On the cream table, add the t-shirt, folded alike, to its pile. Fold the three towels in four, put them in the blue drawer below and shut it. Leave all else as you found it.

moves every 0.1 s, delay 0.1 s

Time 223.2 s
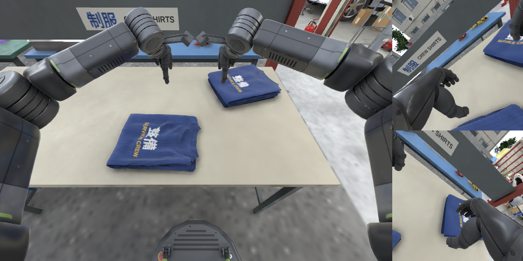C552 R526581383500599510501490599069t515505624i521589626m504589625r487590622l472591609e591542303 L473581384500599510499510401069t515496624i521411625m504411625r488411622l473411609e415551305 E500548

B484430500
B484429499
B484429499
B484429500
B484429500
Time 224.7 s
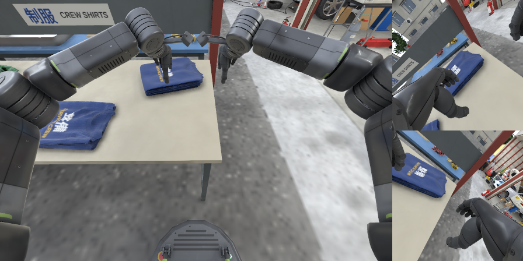C552 R525581384500599510501490599069t515505624i521589626m504589625r487590622l472591609e589542304 L473581384500599510499510401069t515496624i521411625m504411625r488411622l473411609e412551305 E500548

B493471500
B494477500
B496484500
B498490500
B499495500
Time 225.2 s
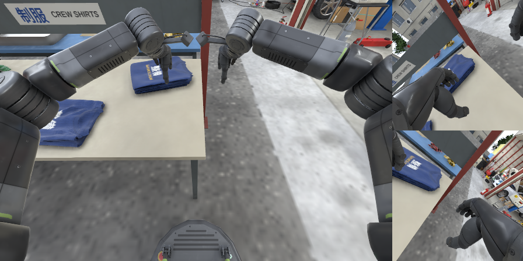C552 R525581384500599511501489599069t515505624i521589626m504589625r487590622l472591609e587542304 L472581384500599510499510401069t515496624i521411625m504411625r488411622l473411609e410551306 E500548

B500496503
B500493509
B500488517
B500482524
B501476530
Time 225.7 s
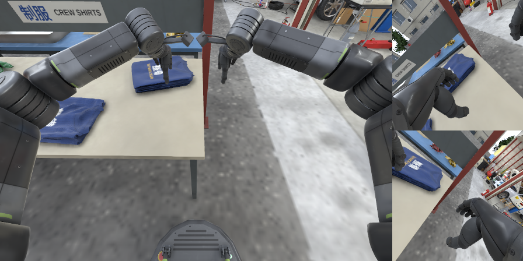C552 R526581383500599510501490599069t515505624i521589626m504589625r487590622l472591609e589542305 L473581384500599510499510401069t515496624i521411625m504411625r488411622l473411609e412551305 E500548

B501470536
B501466542
B502462549
B503458554
B503453560
